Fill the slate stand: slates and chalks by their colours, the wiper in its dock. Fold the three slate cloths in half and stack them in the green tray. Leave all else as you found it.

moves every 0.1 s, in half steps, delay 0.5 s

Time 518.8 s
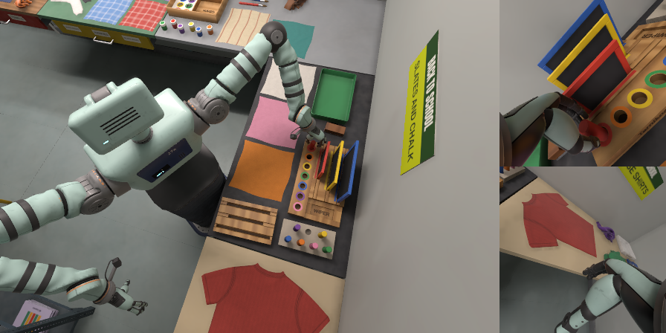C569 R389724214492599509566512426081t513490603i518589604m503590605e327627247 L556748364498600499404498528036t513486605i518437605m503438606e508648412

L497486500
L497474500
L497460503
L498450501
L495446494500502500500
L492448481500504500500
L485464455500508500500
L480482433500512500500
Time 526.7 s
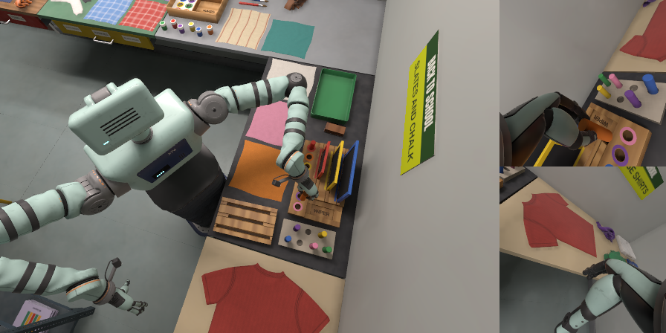C569 R389724214492599509566512426081t513490603i518589604m503590605e327627247 L538724304500600499418500557015t513476604i518447605m503449605e526677393

L523498586502488499500
L522498584500486500500
L522498584500486500500
L522500581500488500500
L516510565501492502500
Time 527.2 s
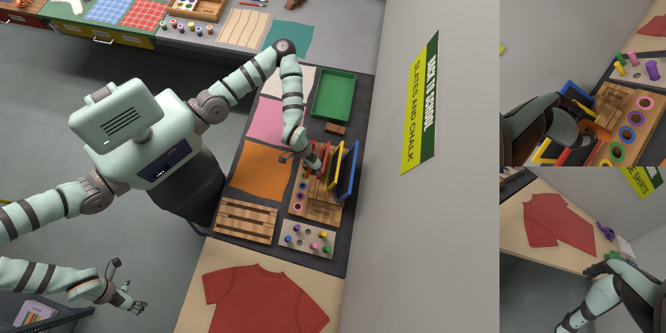C569 R389724214492599509566512426081t513490603i518589604m503590605e327627247 L545725328500600500412500548015t513476604i518447605m503449606e513655409

L512522545501494502500
L507534523
L501540507502498499500
L498540501
L497538503
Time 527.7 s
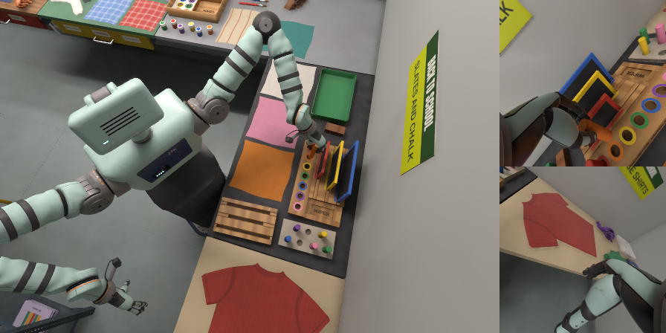C569 R389724214492599509566512426081t513490603i518589604m503590605e327627247 L551726349500600499407500538015t513476604i518447605m503449606e502638411

L497532503
L498522501
L497510500
hold
hold
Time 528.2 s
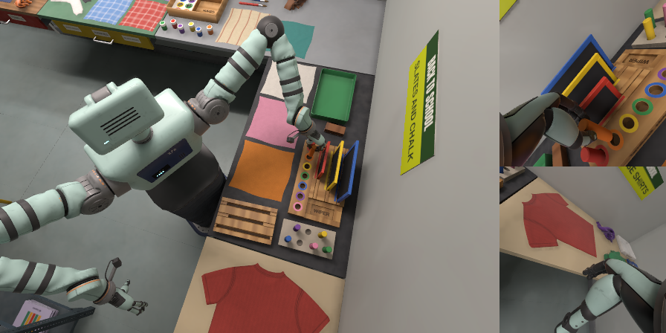C569 R389724214492599509566512426081t513490603i518589604m503590605e327627247 L552737352500600500407500536015t513476604i518447605m503449606e506644412

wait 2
L498500501499500498500
L498504504499500496500
L498506504
L497506503
L498508501
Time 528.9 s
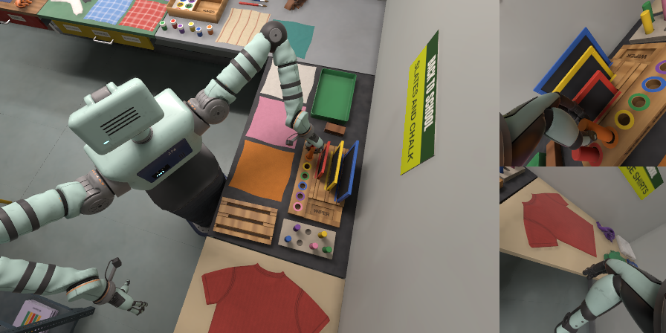C569 R389724214492599509566512426081t513490603i518589604m503590605e327627247 L552741352500600500407500536015t513476604i518447605m503449606e508647412

L497512500
L497514500
L498512501
L498512501
L498512501
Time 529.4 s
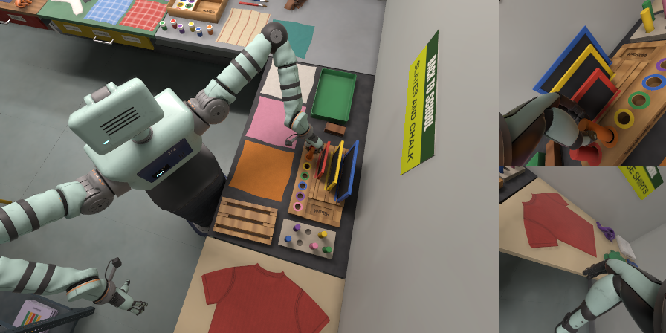C569 R389724214492599509566512426081t513490603i518589604m503590605e327627247 L552743353502600500407502536015t513476604i518447605m503449606e509649412

L498506501
hold
hold
Lt500494499i500504499m500502499
Lt500499500i500501500m500501500
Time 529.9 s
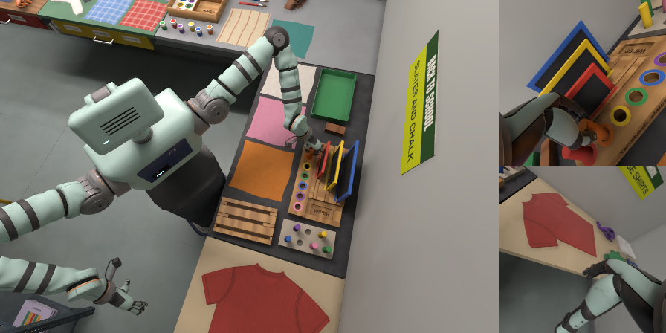C569 R389724214492599509566512426081t513490603i518589604m503590605e327627247 L552747353502600500407502536015t513476604i518447605m503449606e511653412

Lt500501500i500499500m500499500
Lt500501500i500498500m500498500
Lt500502500i500497500m500497500
Lt500503500i500497500m500497500
Lt500508500i500492500m500490500
Lt500506500
Li500495500
hold
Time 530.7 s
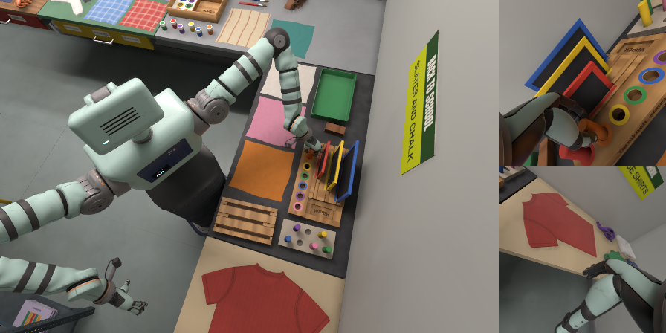C569 R389724214492599509566512426081t513490603i518589604m503590605e327627247 L552748353502600500407502536019t513478605i518445605m503447606e511653412

hold
hold
hold
hold
L498486501
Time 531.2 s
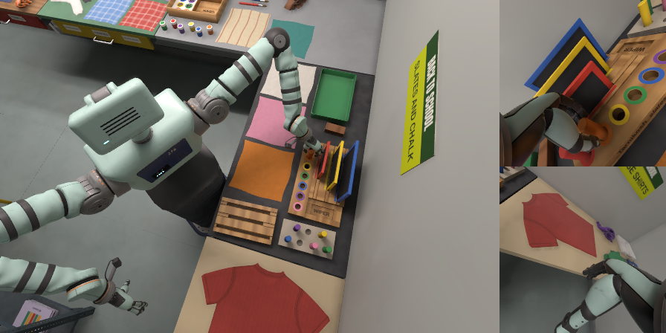C569 R389724214492599509566512426081t513490603i518589604m503590605e327627247 L552748353502600500407502536035t513484605i518437605m503437606e511653412

L498474501
L497460500
L496448498
L495444491500502500500
L493448480500504500500
L487464454500510500500
L482484429501514502500
L478494419500514503500
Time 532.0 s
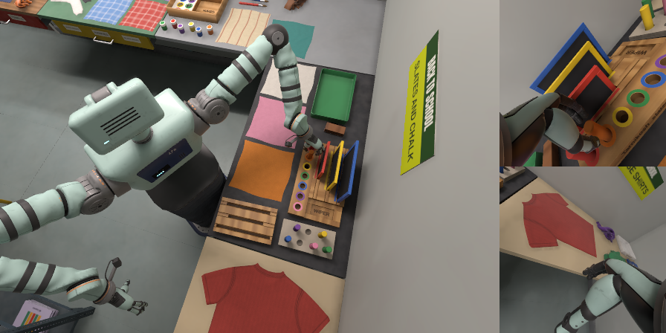C569 R389724214492599509566512426081t513490603i518589604m503590605e327627247 L552742353502600500407502536035t513484605i518437605m503437606e507647412

L478498416498516501500
L477498417500516500500
L477496417500514500500
L477496417500516500500e542572457
L477498417498516501500
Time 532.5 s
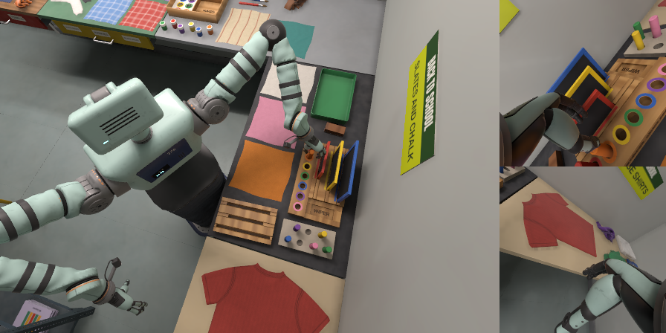C569 R389724214492599509566512426081t513490603i518589604m503590605e327627247 L548733340501600500410501543035t513484605i518437605m503437606e511651411

L483498415497514500500
L488500415500514500500
L500498416500512500500
L510498416497510500500
L522498418499508498500
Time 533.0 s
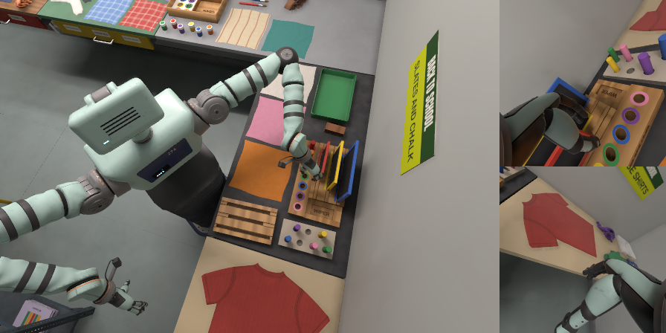C569 R389724214492599509566512426081t513490603i518589604m503590605e327627247 L543733317500600501417500556035t513484605i518437605m503437606e522672401

L532498423499506498500t500501500i500499500
L537498426499506498500
L541498428m501499500
L541498428497504500500
L539502432496504498500
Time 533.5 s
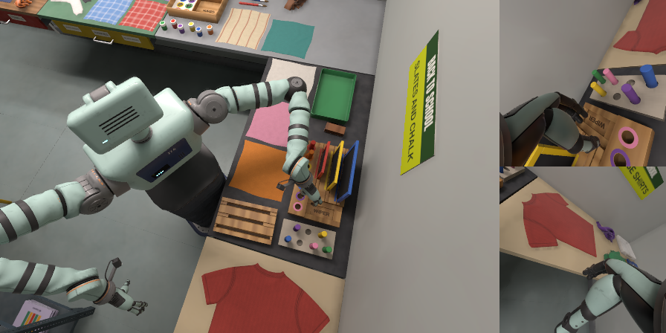C569 R389724214492599509566512426081t513490603i518589604m503590605e327627247 L543733293499600501424499565035t513484605i518437605m503437606e528686380

L529516451497502497500
L519530470
L511534488
L504534502499500498500i500501500m500501500
L501534504
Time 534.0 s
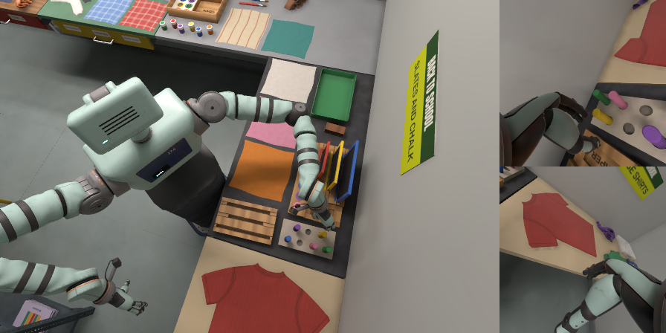C569 R389724214492599509566512426081t513490603i518589604m503590605e327627247 L553734271499600501428498569036t513485605i518436605m504436606e528691360

L501532504
L501526504
L500520503
L498510501
hold
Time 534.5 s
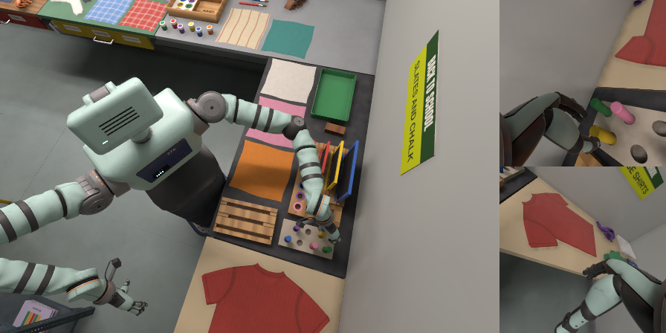C569 R389724214492599509566512426081t513490603i518589604m503590605e327627247 L557742265499600501429499570036t513485605i518436605m504436606e527696355

hold
Lt500496500i500503500m500504500
L500498503t500494500i500505500m500506500
Li500505500
Lt500495500i500505500m500506500
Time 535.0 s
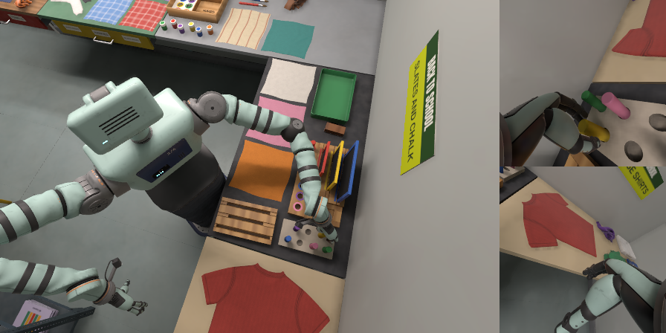C569 R389724214492599509566512426081t513490603i518589604m503590605e327627247 L557749265500600500428499570036t513485605i518437605m504437606e526699355

Lt500495500i500505500m500506500
Lt500495500i500505500m500506500
Lt500495500i500505500m500506500
Lt500499500i500505500m500501500
Lt500496499i500502500m500502499
Lt500491497i500503498m500503498
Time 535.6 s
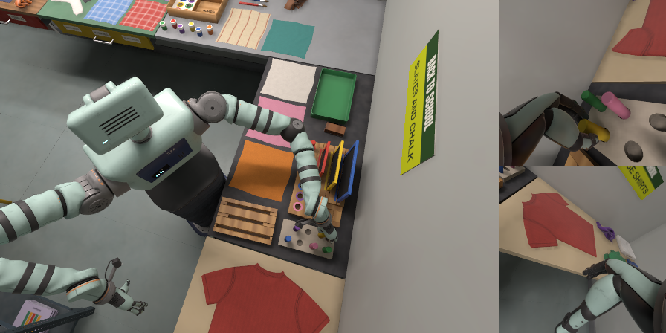C569 R389724214492599509566512426081t513490603i518589604m503590605e327627247 L557749265500600500428499570023t513479605i518443605m504444606e526699355

Lt501487496i499505498m500504498
Lt500489497
hold
hold
L498486501i500506498
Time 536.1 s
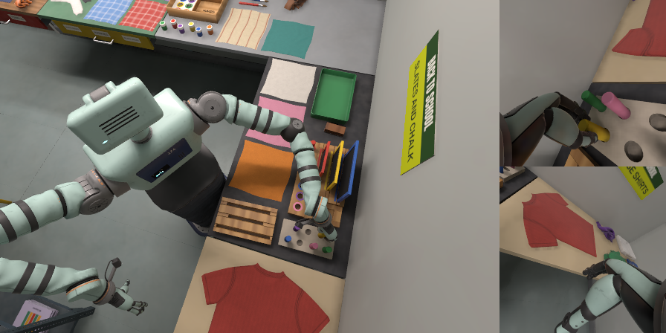C569 R389724214492599509566512426081t513490603i518589604m503590605e327627247 L557749265500600500428500570017t513477605i518447606m504448606e526699355

L500476503
L500470503
L500466503
L500454503
L498444501
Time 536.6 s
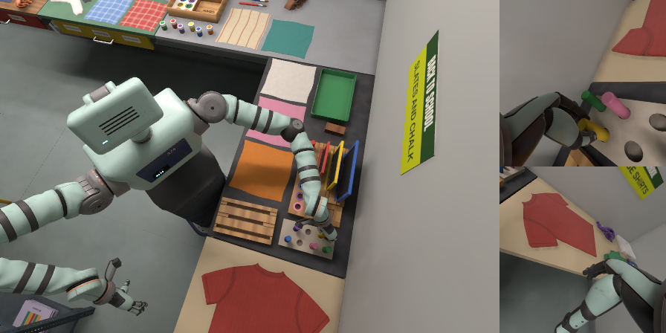C569 R389724214492599509566512426081t513490603i518589604m503590605e327627247 L557749265500600501428499570016t513475604i517447605m504448606e526699355

L498438501
L497432505
L490438519
L480452535500498500500
L468472558500494500500t501489497i499507498m500505498e510476555
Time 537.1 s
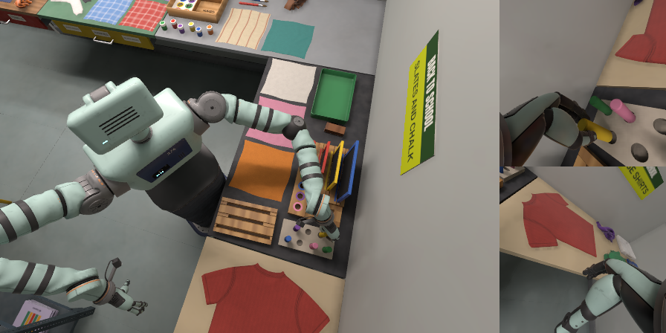C569 R389724214492599509566512426081t513490603i518589604m503590605e327627247 L557739266500600500428500570015t513475604i518447605m504448606e527694355

L459490575500494500500e507478570
L455498580500494503500
L457498582500492503500i500507498
L459498582501492502500
L463498584501492502500
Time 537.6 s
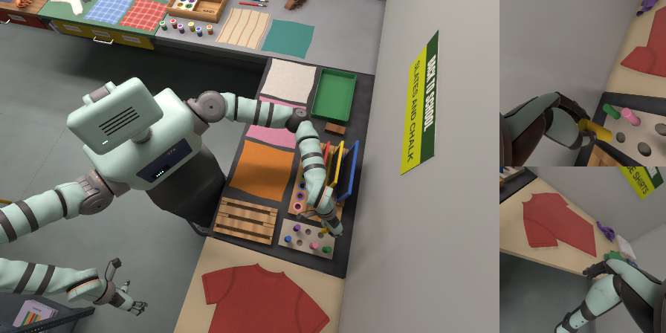C569 R389724214492599509566512426081t513490603i518589604m503590605e327627247 L554724271501600500427500569015t513475604i518447605m504448606e530686364

L475500587501490502500
L486500591501490502500
L497500592501490502500
L510500592501488502500
L518500589501486502500
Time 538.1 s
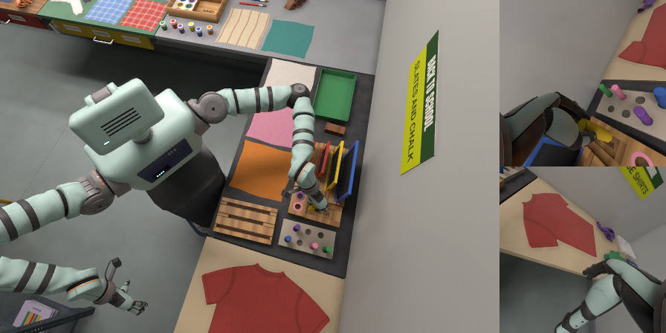C569 R389724214492599509566512426081t513490603i518589604m503590605e327627247 L543724293501600499423501564015t513475604i518447605m503448606e528679385

L523500588501486502500
L523500588501488502500t501490497i499506498m500504498
L522502584500488500500t501491498
L518508571500490500500t501490497
L514518556503492500500t500489497i500507498
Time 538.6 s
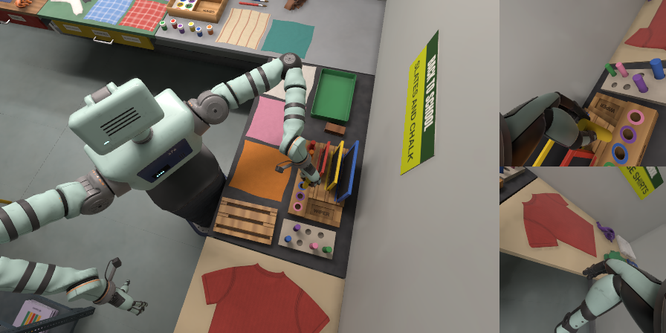C569 R389724214492599509566512426081t513490603i518589604m503590605e327627247 L542724317501600499417501555015t513475604i518447605m503448606e518662405

L507530530
L502538509500498500500t500491498i500506499
L500542503t500492498i500505499
L498540501m501503499
L497532503
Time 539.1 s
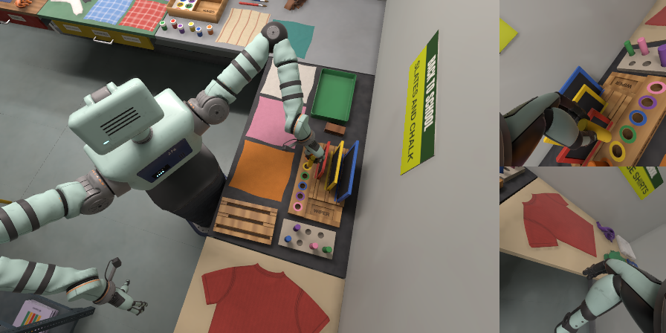C569 R389724214492599509566512426081t513490603i518589604m503590605e327627247 L548727339500600499411500546015t513476604i517447605m503448605e507645411

L497524503
L497510500
L497500500
hold
hold
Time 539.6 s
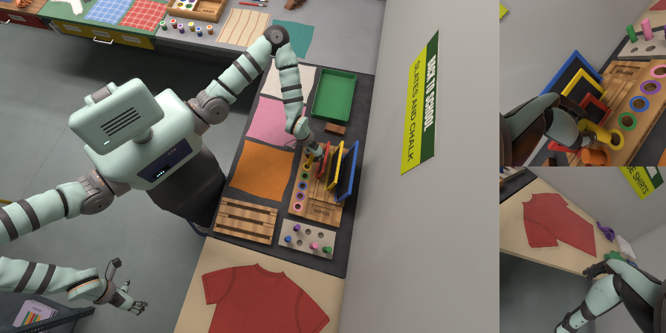C569 R389724214492599509566512426081t513490603i518589604m503590605e327627247 L549738341500600500410500544016t513476605i518447605m504448605e511652411

hold
hold
hold
L500496500
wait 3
L496500501499500498500
L493504501495500497500t502492498i499505498
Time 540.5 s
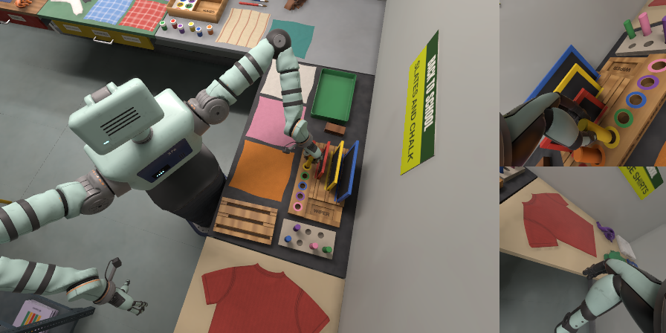C569 R389724214492599509566512426081t513490603i518589604m503590605e327627247 L549741341500600500410500544016t513476605i518447605m504448605e512654411

L496508501
L497508503
L497510503
L498512501
L498512501
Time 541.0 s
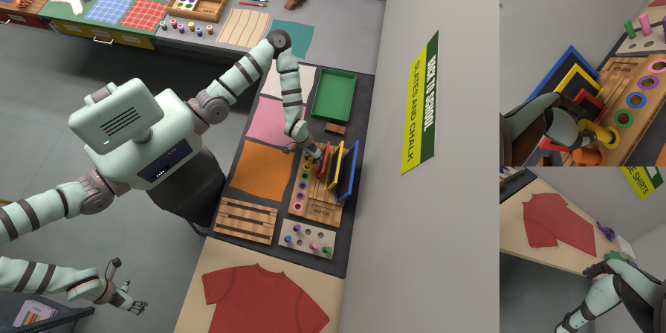C569 R389724214492599509566512426081t513490603i518589604m503590605e327627247 L548741341501600498410502544016t513476605i518447605m504448605e512654411

L498514501
L498516501
L498514501
L497506500
L497500500t499492498
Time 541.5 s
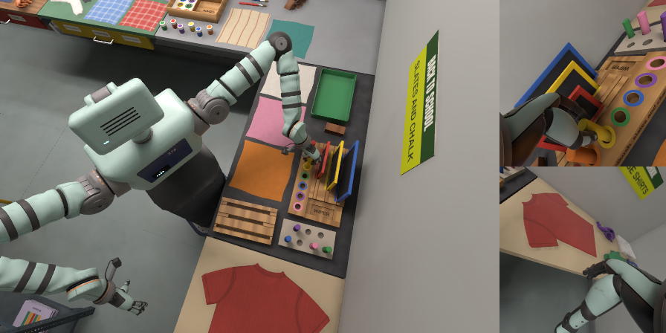C569 R389724214492599509566512426081t513490603i518589604m503590605e327627247 L548745341501600497410502544016t514476605i518447605m504448605e513657411

Lt499491497
hold
Lt500493498i500504499m500502499
Lt500498500i500501500m500501500
Lt500501500i500499500m500499500
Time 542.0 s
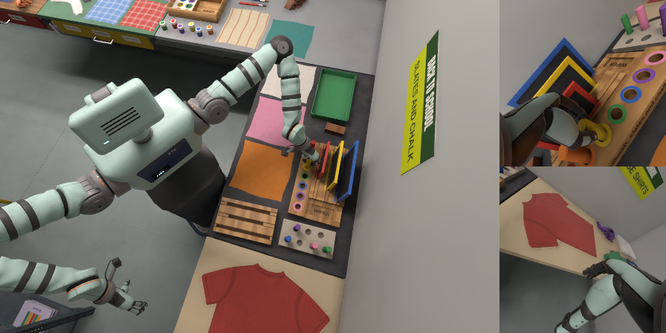C569 R389724214492599509566512426081t513490603i518589604m503590605e327627247 L548748341501600497410502544016t514476605i518447605m504448605e514660410

Lt500501500i500499500m500499500
Lt500502500i500498500m500498500
Lt500502500i500497500m500497500
Lt500506500i500494500m500493500
Lt500507500i500493500m500491500
Lt500505500m500493500
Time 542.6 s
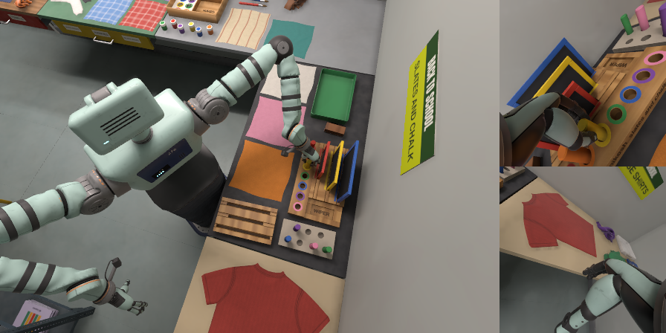C569 R389724214492599509566512426081t513490603i518589604m503590605e327627247 L548748341501600497410502544018t513477604i518446605m504447605e514660410

hold
hold
Li500499500
hold
hold
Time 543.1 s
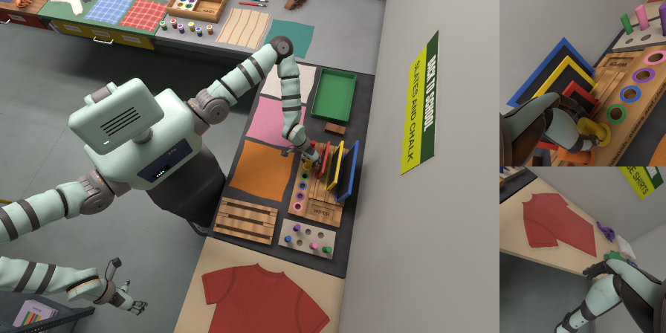C569 R389724214492599509566512426081t513490603i518589604m503590605e327627247 L548748341501600497410502544033t513484604i518438605m504438605e514660410

hold
L498486501
L498472501
L497458500
L497448500
L495444491500502500500
L492446478500504500500
L485464452500508500500
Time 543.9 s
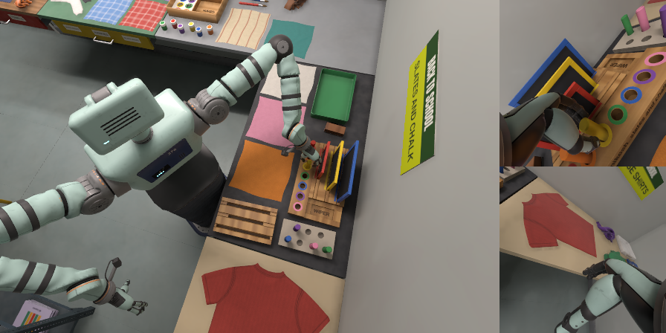C569 R389724214492599509566512426081t513490603i518589604m503590605e327627247 L548746341501600497410502544035t513484604i518437605m504437605e513658411

L482484429500512500500
L480496417501514502500
L479498413503516500500e545576464
Re499502498 L479496413502516499500e544570450
L480496415500514500500
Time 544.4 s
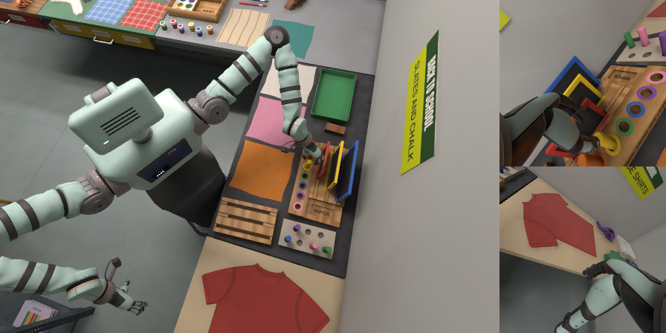C569 R389724214492599509566512426081t513490603i518589604m503590605e327627247 L546733335501600498412502547035t513484604i518437605m504437605e511653410

L486496415500512500500
L493498414500512500500
L503498414500510500500
L514498415500508500500
L525498418499506498500
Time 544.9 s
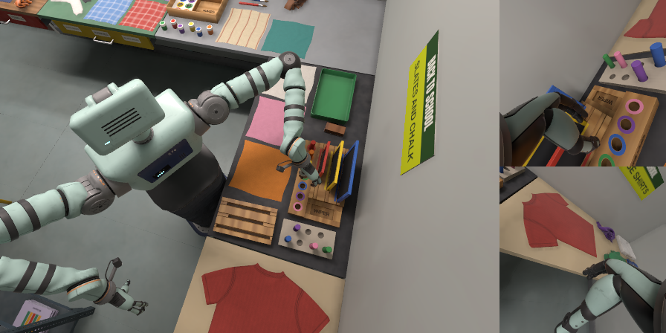C569 R389724214492599509566512426081t513490603i518589604m503590605e327627247 L541733311500600499419501559035t513484604i518437605m504437605e523672399

L530498422t500501500
L535496423499502498500
L536496422499504498500
L536498422
L537498424496502498500i500499500m500499500
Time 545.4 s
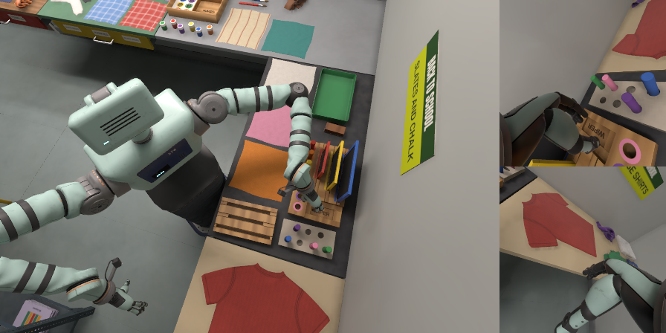C569 R389724214492599509566512426081t513490603i518589604m503590605e327627247 L544733287500600501425499566035t513484604i518437605m504437605e529685377

L539498425496504498500
L537502429
L527516445
L518528466497500497500m500501500
L511534485
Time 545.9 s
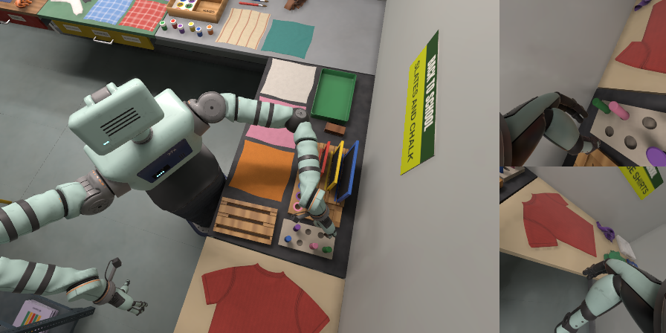C569 R389724214492599509566512426081t513490603i518589604m503590605e327627247 L553733264499600501427499568036t513485604i518437605m504436605e528691355

L506534500t500499500
L504534505499500498500i500501500
L501532504
L500528503
L500522503
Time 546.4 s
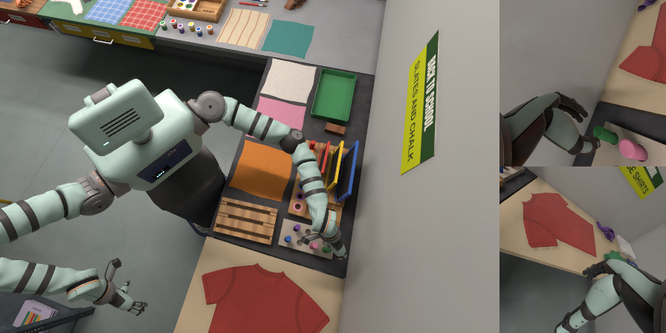C569 R389724214492599509566512426081t513490603i518589604m503590605e327627247 L560739251500600500428500570036t513485604i518436605m504436605e524694339

L500510503
hold
hold
hold
hold
